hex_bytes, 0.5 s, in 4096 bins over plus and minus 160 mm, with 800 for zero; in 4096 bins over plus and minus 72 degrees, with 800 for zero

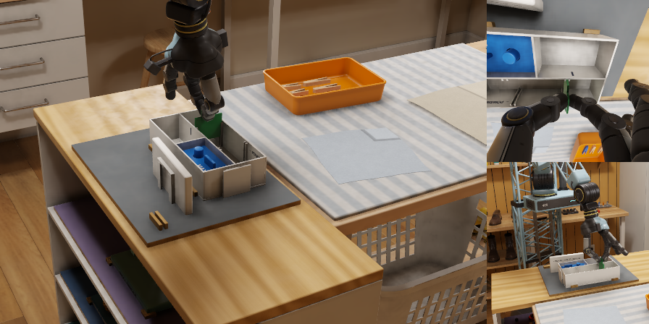R -59 649 1391, 12 97 21, -50 -12 86, 0, tips 0 -11 174, 30 95 177, 0 8 177, -30 103 173. Camera 755, 1 48 88, 100 -2 0

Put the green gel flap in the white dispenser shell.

8217ED89B800800800FFF800800800800800800800800800800800800
